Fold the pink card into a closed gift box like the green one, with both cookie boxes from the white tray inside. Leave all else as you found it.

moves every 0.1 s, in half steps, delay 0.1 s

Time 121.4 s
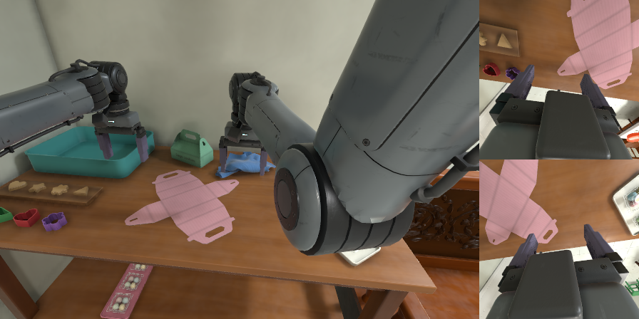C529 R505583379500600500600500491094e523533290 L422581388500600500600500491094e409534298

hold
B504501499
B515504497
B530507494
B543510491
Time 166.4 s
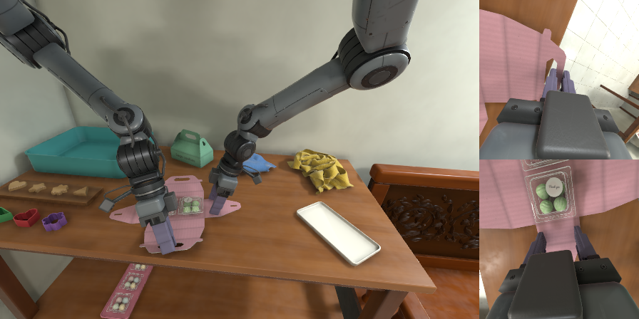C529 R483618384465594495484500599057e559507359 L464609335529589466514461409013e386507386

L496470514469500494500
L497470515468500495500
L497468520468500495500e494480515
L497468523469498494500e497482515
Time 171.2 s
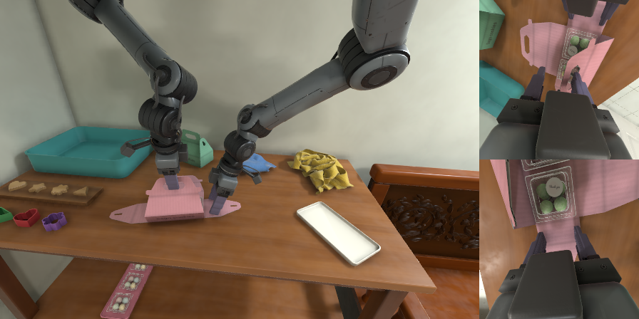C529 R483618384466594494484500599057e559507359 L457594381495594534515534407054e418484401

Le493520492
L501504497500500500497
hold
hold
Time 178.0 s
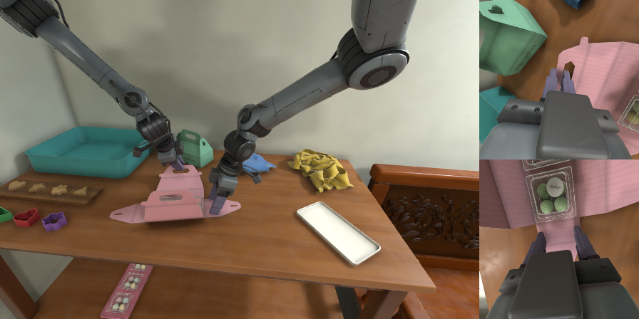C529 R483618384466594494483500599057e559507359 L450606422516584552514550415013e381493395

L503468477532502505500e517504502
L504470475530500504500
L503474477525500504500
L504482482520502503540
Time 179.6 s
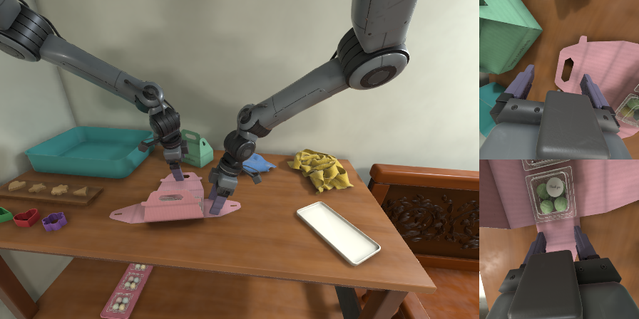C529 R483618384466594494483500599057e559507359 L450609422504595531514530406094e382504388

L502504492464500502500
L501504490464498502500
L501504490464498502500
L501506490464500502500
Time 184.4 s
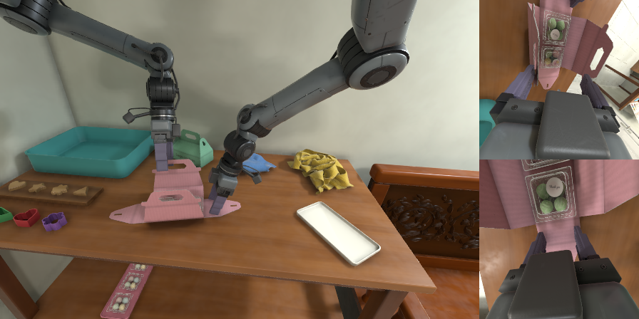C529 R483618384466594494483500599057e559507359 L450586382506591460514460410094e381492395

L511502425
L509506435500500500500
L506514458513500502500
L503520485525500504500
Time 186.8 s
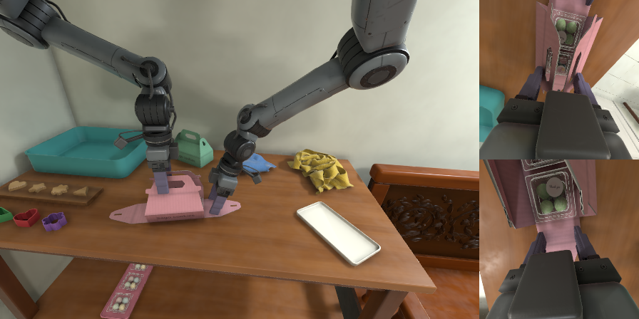C529 R483618384466594494483500599057e559507359 L450596378500600500516500401064e384498393

L500500500500500500490
L500500500500500500490
L499502498500500500490
L499502498500500500490
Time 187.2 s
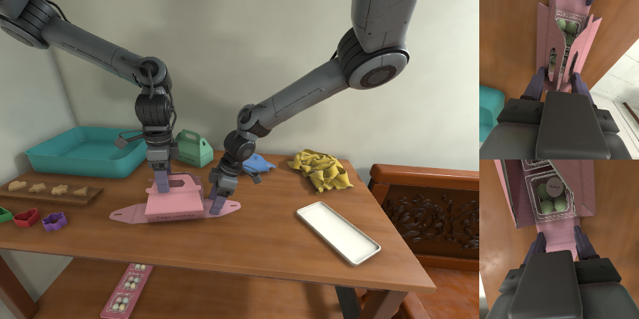C529 R483618384466594494483500599057e559507359 L451596379500600500516500401054e384498393

L499500498500500500490
hold
L500500500500500500490
L500500500500500500490
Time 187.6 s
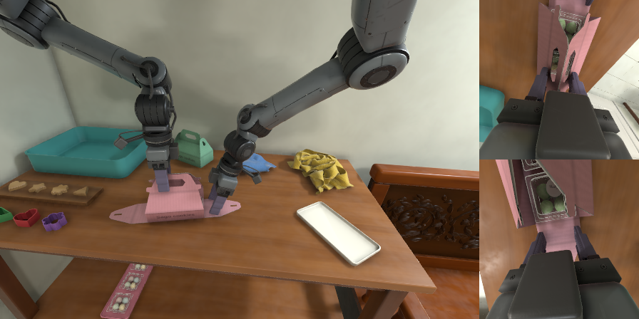C529 R483618384466594494483500599057e559507359 L450596378500600500516500401045e383498393

L500500500500500500490
L499502498500500500490
L499502498500500500490
L499502498500500500490
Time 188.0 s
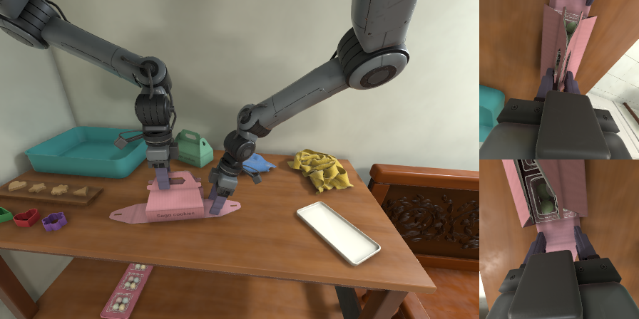C529 R483618384466594494483500599057e559507359 L450596379500600500516500401026e383498393

L499502498500500500490
L499502498500500500495
hold
L502502499
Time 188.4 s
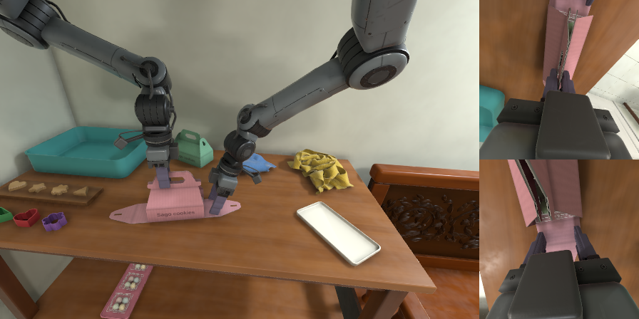C529 R483618384465594494483500599057e559507359 L450596379500600500516500401012e383498393

L506504499
L513508499
L520508503
L525506504
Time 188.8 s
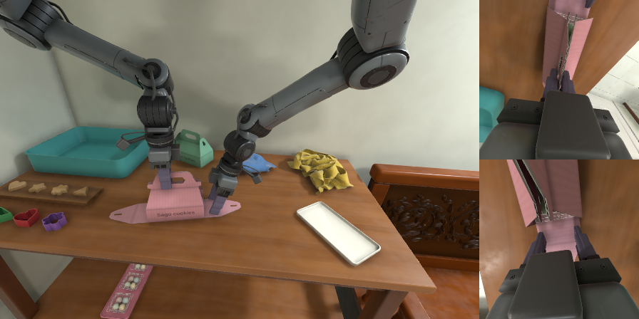C529 R483618384466594494483500599057e559507359 L453597379500600500516500401012e386499393

L524504502
R501508497 L519502501500500500494
R501498497 L512502500499500498494
R507486496500502500488 L504502500499500498494
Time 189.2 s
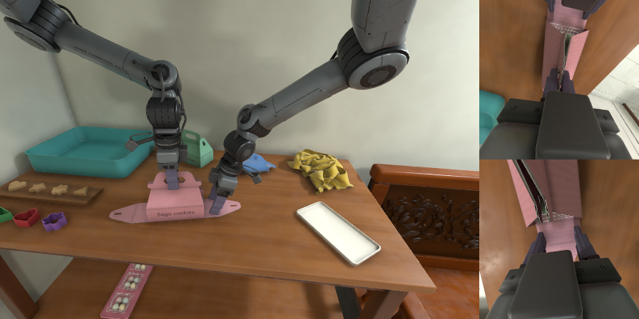C529 R483618383466594494483500599057e559507359 L457598379500600500516500401012e390500393

R531482503499502507500
R565486514497500515470
R595488518497500523500
R604490518497500527460
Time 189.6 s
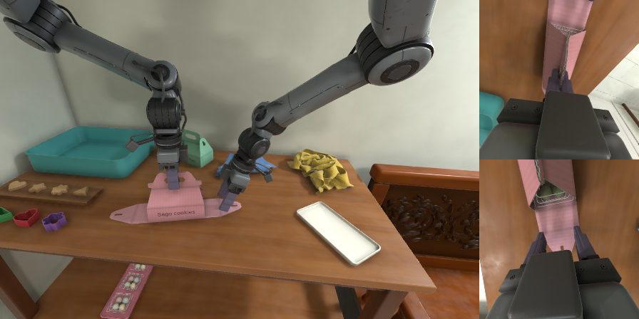C529 R496615386456590493484500599042e570503355 L457598379500600500516500401007e389500393

R595502513496500525472
R573514512496500521500 L498500501
R538514506498500513500
hold
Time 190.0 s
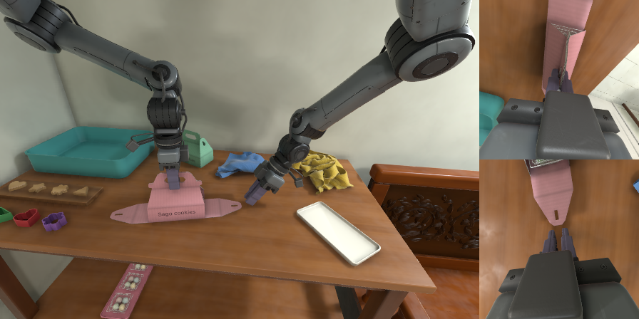C529 R512616388443582491484500599014e575501351 L457598379500600500516500401007e389499393

hold
hold
hold
R500500500
L500488500500500500497
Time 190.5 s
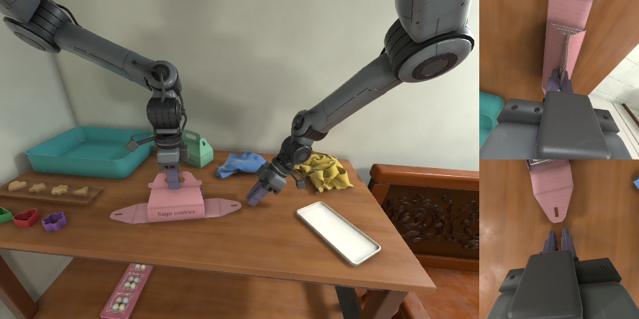C529 R512616388443582491484500599014e575502351 L457598379500600500516500401007e389499393

L500466500e501482513
R490500499e498498505 L501452502
R471502498 L498448501
R456502495 L497460499e504474516
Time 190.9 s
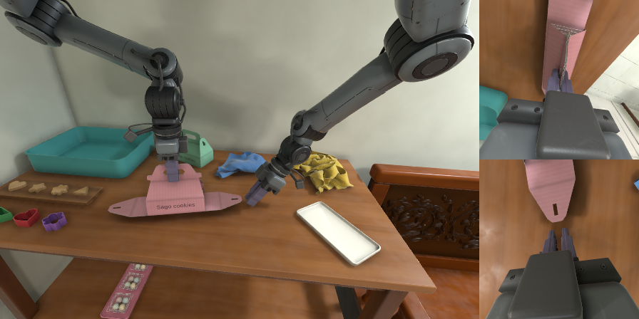C529 R510616388443582491484500599014e575501351 L457590379501600500516500401007e389496395

R451502491 L499482498
R457488492 L502504499
R462470494 L502520499
R460456495 L503532501
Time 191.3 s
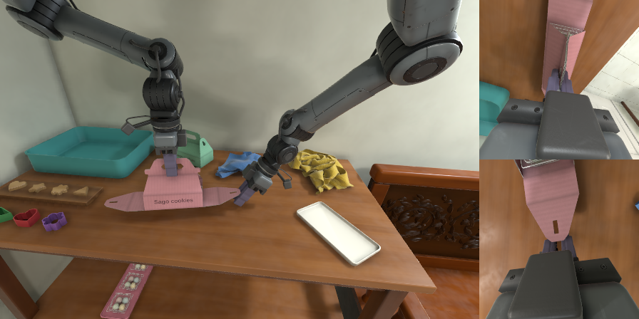C529 R500615386443582491484500599014e573503352 L456588379500600500516500401007e389493397

R455450493 L503540501
R449454492 L500540500
R444460490 L498534501
R448470493 L498526501
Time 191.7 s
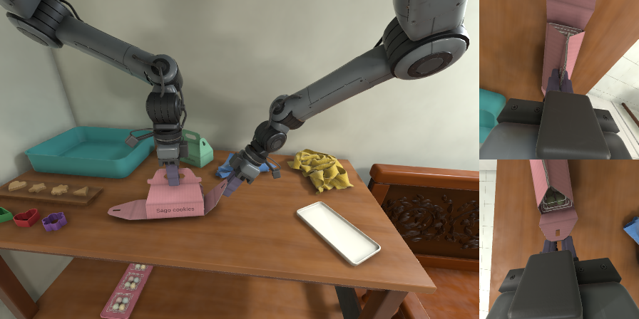C529 R488603384443582491484500599014e574501353 L457597379500600500516500401007e390498394

R458482494 L500516500
R472490495e490498510 L500510500
hold
hold
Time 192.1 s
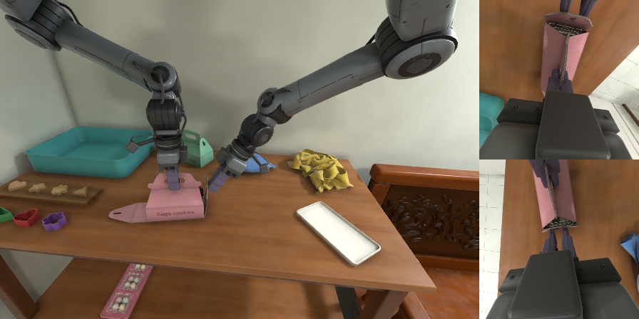C529 R482601383443582491484500599014e572501355 L457599379501600500516500401007e390498394

hold
R500500500
hold
R497500499
R492500498 L500504500
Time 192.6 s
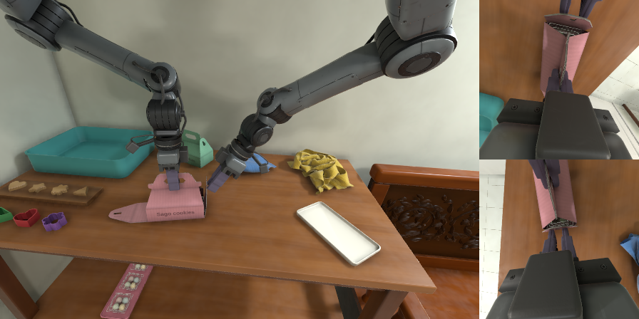C529 R482601383443582491484500599014e572501355 L457599380501600500516500401007e390498394

R485500497
R482500496 L500502500
R482500496
R482500496
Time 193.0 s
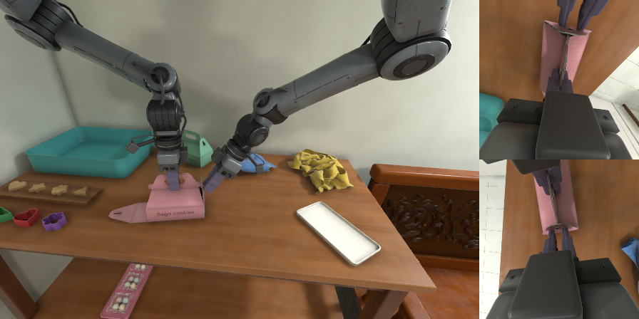C529 R478601383443582491484500599014e570502355 L457599380501600500516500401007e390499393

R483500498
R483500498
R486500496
hold
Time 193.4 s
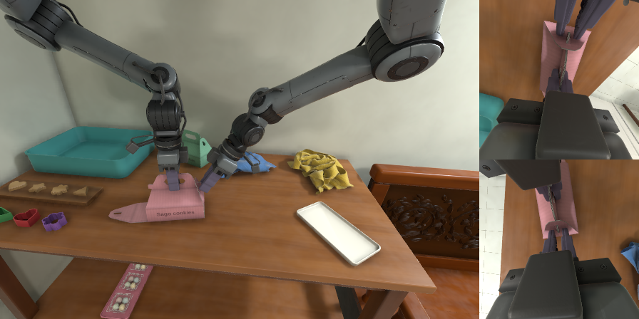C529 R476601383444582491484500599014e569502356 L456599380501600500516500401007e390498393

hold
R489502497
hold
R496502497
R506502499
R527508503 L503498501
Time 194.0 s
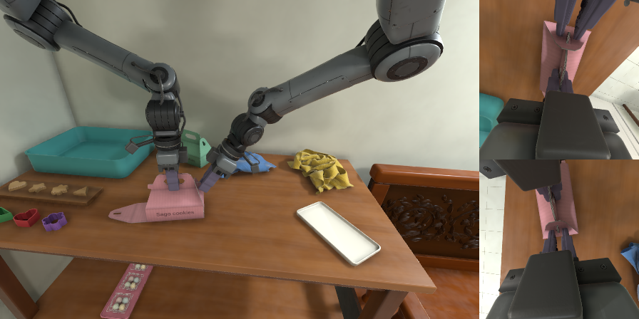C529 R476601382443582491484500599014e569502356 L456599380501600500516500401007e390499393

R552514507 L503492501
R570524511 L502482499501510502500
R582538516 L500472496501528502500
R588548517 L500466496500548500500e509470520
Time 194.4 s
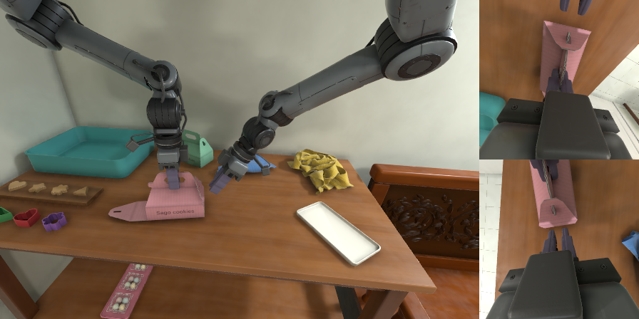C529 R486604384443582491484500599014e573501354 L457597379500600500513500401007e390498394

R589550516 L502462492498568501500e514464524
R580544515 L501466490498578501500e514466522
R560534512 L502476492500582500500e514470517
R534522508 L500486496500584500500e515472515
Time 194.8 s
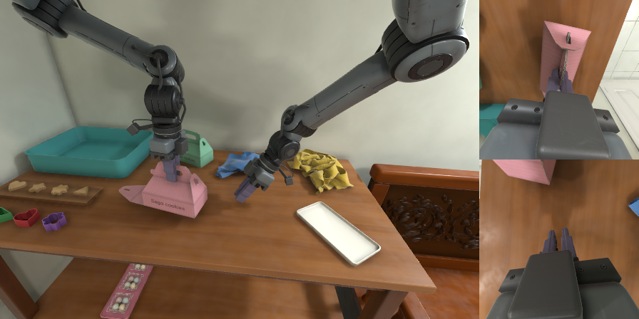C529 R506615388443582491484500599014e574502352 L457589378500600500458500409007e393489400

R514508504 L499494498500582500500e515472515
L500498500500582500500
L500500500500584500500
L500500500500584500500
